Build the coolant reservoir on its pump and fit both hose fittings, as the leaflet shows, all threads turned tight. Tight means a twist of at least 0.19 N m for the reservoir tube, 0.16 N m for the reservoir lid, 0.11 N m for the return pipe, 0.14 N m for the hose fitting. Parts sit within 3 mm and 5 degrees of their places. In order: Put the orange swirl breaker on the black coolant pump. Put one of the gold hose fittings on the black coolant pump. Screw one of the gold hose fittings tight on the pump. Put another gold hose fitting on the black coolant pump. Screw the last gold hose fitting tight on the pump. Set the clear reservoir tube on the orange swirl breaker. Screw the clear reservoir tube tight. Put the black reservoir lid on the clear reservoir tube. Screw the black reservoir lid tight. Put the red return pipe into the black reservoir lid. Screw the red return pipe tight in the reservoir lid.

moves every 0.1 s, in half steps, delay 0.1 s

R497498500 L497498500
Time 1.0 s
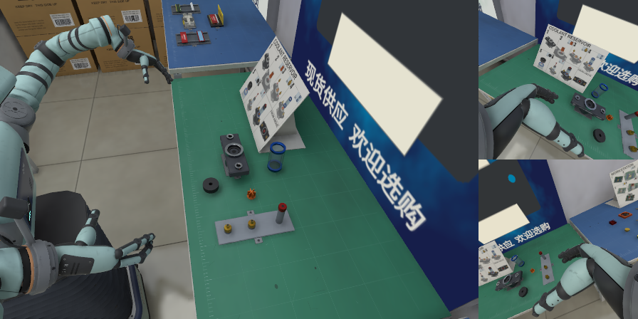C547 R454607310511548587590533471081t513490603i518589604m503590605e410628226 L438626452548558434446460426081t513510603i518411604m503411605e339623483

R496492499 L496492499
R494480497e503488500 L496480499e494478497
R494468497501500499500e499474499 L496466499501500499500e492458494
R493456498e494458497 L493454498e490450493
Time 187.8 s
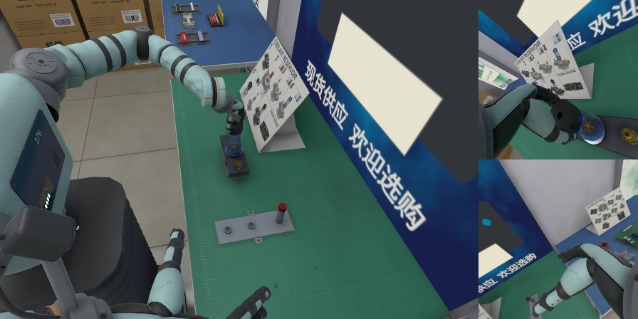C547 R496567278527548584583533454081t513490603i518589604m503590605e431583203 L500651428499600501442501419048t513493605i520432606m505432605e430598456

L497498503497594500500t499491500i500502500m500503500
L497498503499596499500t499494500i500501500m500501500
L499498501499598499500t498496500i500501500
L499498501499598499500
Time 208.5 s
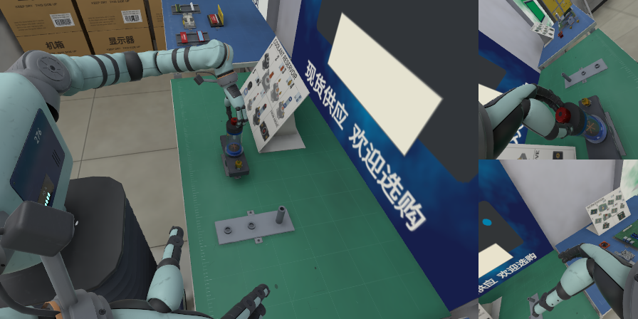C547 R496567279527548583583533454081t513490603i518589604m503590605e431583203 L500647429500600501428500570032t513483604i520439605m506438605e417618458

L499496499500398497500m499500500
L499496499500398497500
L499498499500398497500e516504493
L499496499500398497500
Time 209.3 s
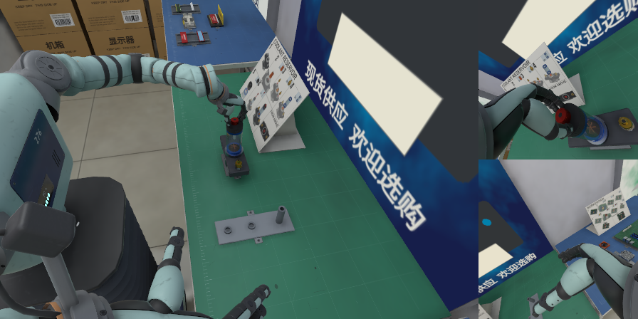C547 R496567279527548583583533454081t513490603i518589604m503590605e431583203 L500647429500600500429500429032t513483604i520438605m505438605e421618456

L500494500503434500500i500505500m500504500e557458481
L499496501503462500500t500496500i500505500m500504500
Lt500501500i500505500m500504500
Lt500501500m500504500
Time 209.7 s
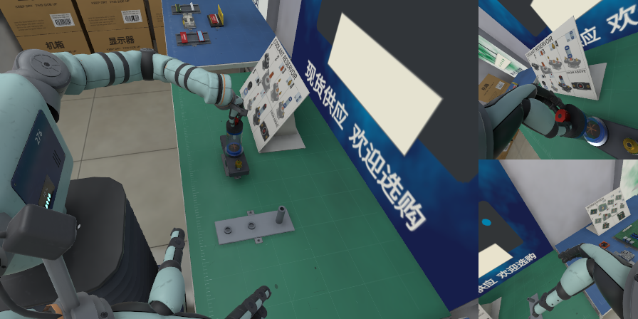C547 R496567278527548583583533454081t513490603i518589604m503590605e431583203 L500647429500600502463502407023t513479604i520444605m505443605e432612451

Lt500499500i500501500m500499500
L497498500500504500500t500493499i499502499m500500499
L497498500499526501500t501490498i499503499m500502499
L497498500499554501500t500492498m500502499
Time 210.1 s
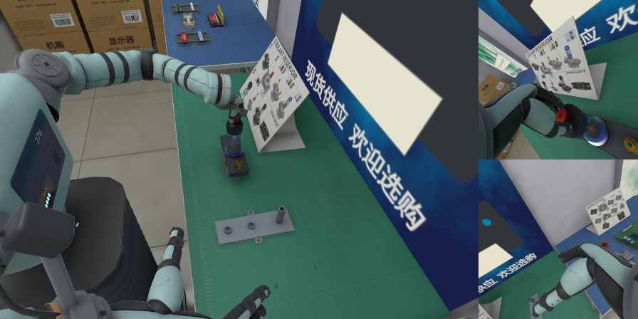C547 R496567278527548583583533454081t513490603i518589604m503590605e431583203 L500647429500600502460501409021t513479604i520446605m505444604e432612451

L496498501500578500500t500492498i500504499m500503500
L496498501499594499500t500491498i500505498m500503499
L496498501499600499500t500490498i499506498m500504499
L497498503499602499500t500488497i499507498m500505498
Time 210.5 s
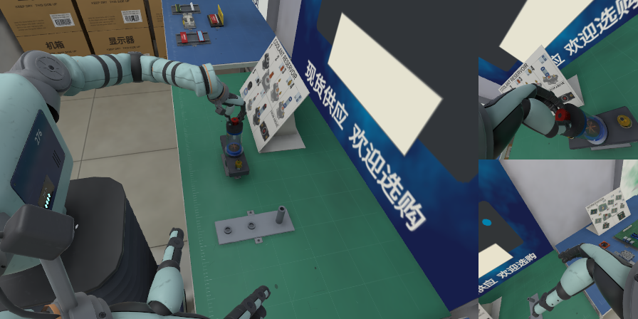C547 R496567278527548583583533454081t513490603i518589604m503590605e431583203 L500647428499600501414500448019t514477604i520446605m505445604e421618456

L499498501499602499500t500487496i499508498
L499498501499602499500t500485496i499509498m500506498
L497496503497600500500
L499496504497600500500t499486496
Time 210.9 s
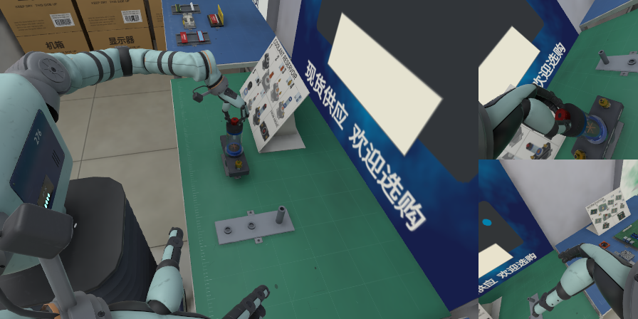C547 R496567278527548583583533454081t513490603i518589604m503590605e431583203 L500647428500600502403500523018t514476604i520447605m505446604e410616461

L500496503499600499500
L500496503499600499500e550508477
L500496503497602500500
L500496503499602501500
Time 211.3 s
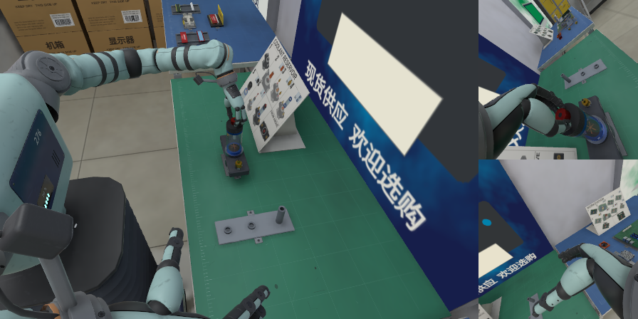C547 R496567278527548583583533454081t513490603i518589604m503590605e431583203 L500647429501600500445501583018t514476604i520446606m505445605e416616459

L500496503500602500500
L500496503500598500500t499490497i499507498m500505498
L501496501500582500500t500497499i500502499m500502499
L501496501500558500500t500501500i500499500m500499500
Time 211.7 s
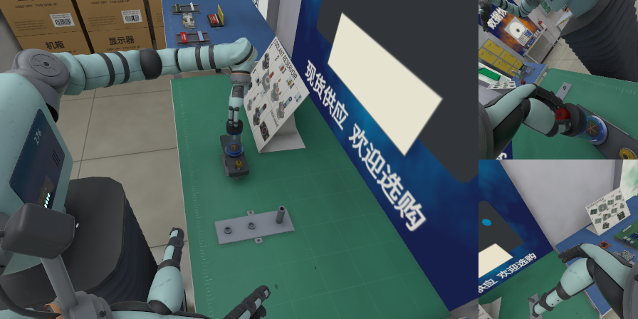C547 R496567278527548583583533454081t513490603i518589604m503590605e431583203 L500647429501600498516502599018t514476604i521446606m506445605e433612451

L499496501501510501500t500502500
L499496501501464501500t499502500i499499500m500498500
L496496501500430500500t499503500i499498500m500498500
L496498501501410499500t499505500i500494499m500495500
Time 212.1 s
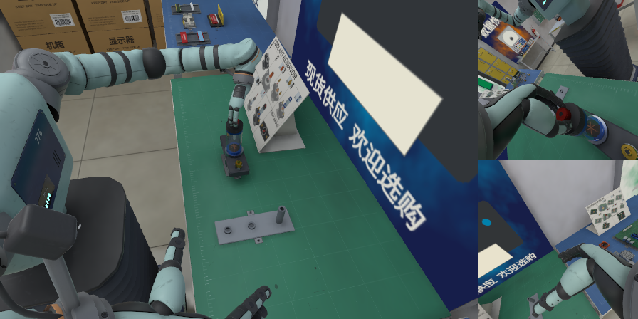C547 R496567278527548583583533454081t513490603i518589604m503590605e431583203 L500647429500600499512501599023t515478604i521443606m506443605e435610449

L496498501501400499500i500494499m500496500
L497496500499398499500t499503500e423522533
L499498499499400499500i500499500
L497498497499400499500
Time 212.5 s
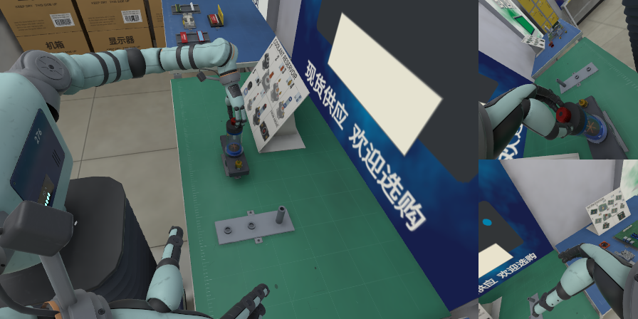C547 R496567279527548583583533454081t513490603i518589604m503590605e431583203 L500647429501600501441500580032t514482604i520438605m506439605e419615458

L497498497499400499500e457494519
L497498497499400499500
L499498499499400499500t499500500
L499496499501400499500e520504492
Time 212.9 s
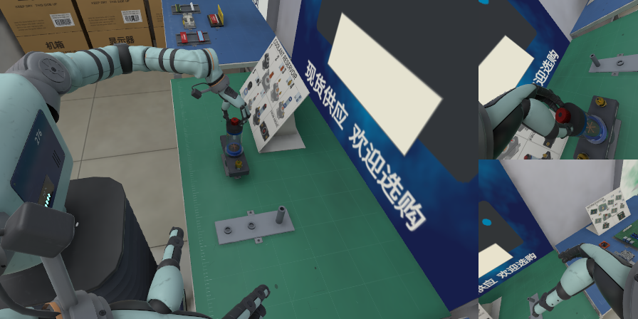C547 R496567279527548583583533454081t513490603i518589604m503590605e431583203 L500647429500600501403500526032t513483604i520438605m506439605e410614462

L499498499501398499500
L500498500501398499500
L499496501503400500500
L497496500501402501500t500497500i500502500m500502500
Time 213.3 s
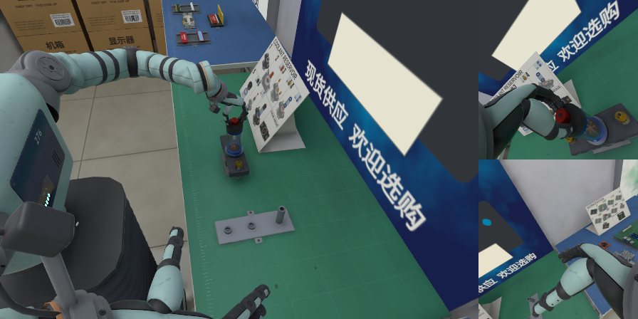C547 R496567279527548583583533454081t513490603i518589604m503590605e431583203 L500647429501600500417501444032t513483604i520438605m506439605e417615459

L499496499501414501500t500495500i500505500m500504500
L500496500504434501500
L499496501504462501500t500496500i500505500m500504500
Lt500501500i500505500m500504500
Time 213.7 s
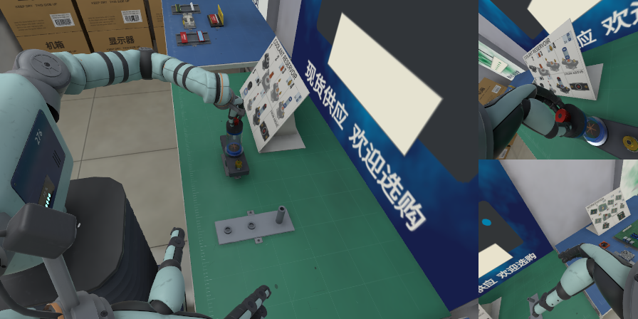C547 R496567278527548583583533454081t513490603i518589604m503590605e431583203 L500647429500600501461501408025t512480604i520443605m506442605e431612452

Lm500504500
Lt501498500i499500500m500499500
L499498501500504500500t501491498i499501499m500501499
L497498500499526501500t502485496i499504498m500504498e480512508
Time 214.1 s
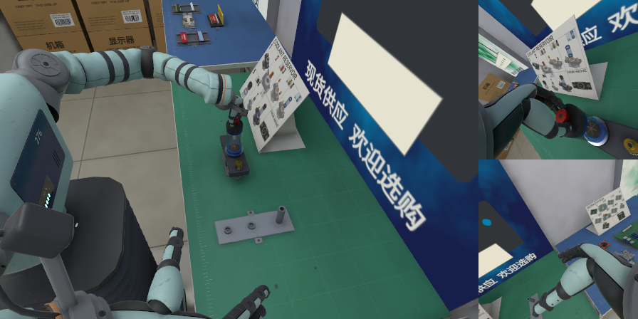C547 R496567279527548583583533454081t513490603i518589604m503590605e431583203 L500647429500600502463502407022t512480605i520446605m506445605e432611452

L497498500499554501500t502483495i499506498m499506498
L496498501499578499500
L497498503499594499500i499506499m500506498
L497498503500602500500t500486496
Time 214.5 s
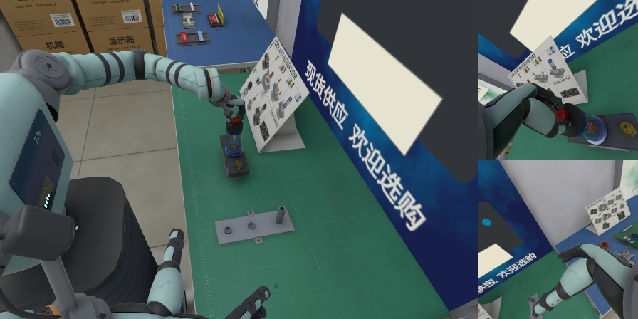C547 R496567278527548584583533454081t513490603i518589604m503590605e431583203 L500647428500600501426500433018t514476604i520446605m505446604e424615455

L497498503499602499500t499486496
L499498501499602499500i499507498
L499498501499602499500
L497498503499602499500
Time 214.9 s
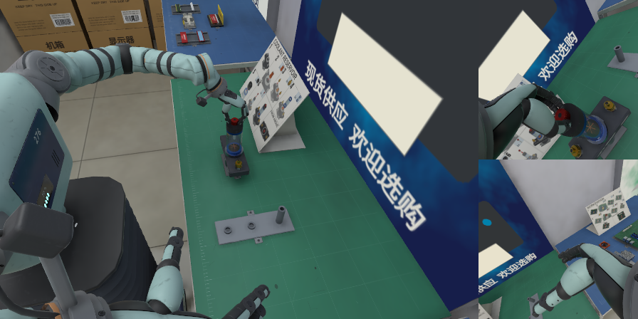C547 R496567279527548583583533454081t513490603i518589604m503590605e431583203 L500647428500600501400500503018t514476604i520447605m505446604e412614461

L499496504499600499500e510506496
L500496503497600500500
L500496503497602500500
L500496503499602499500
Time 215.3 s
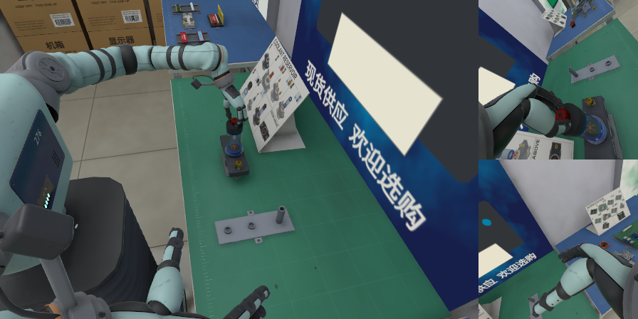C547 R496567278527548583583533454081t513490603i518589604m503590605e431583203 L500647429501600500430500571018t514476604i520446605m506446604e413614461

L500496503500602500500t498486496
L500496500500602500500
L500496500500598500500t498490497i499506498m500505498
L501496501500582500500t500497499i500502499m500502499
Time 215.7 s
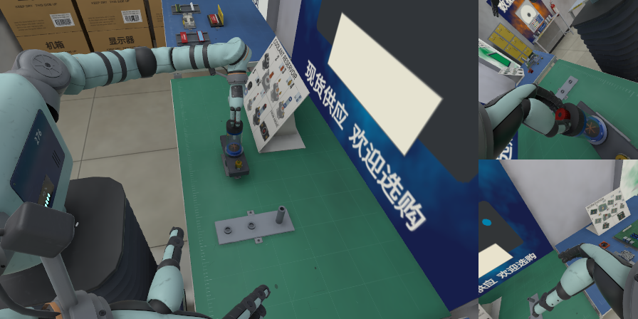C547 R496567279527548583583533454081t513490603i518589604m503590605e431583203 L500647429501600499499501600018t514476604i520446605m506445604e428612454

L501494501500558500500t501501500i500499500m500499500
L499494501500512500500t500502500i500499500m500499500
L497496500503464500500t499502500i500499500m500498500
L496498501503430500500t499502500i500498500m500498500
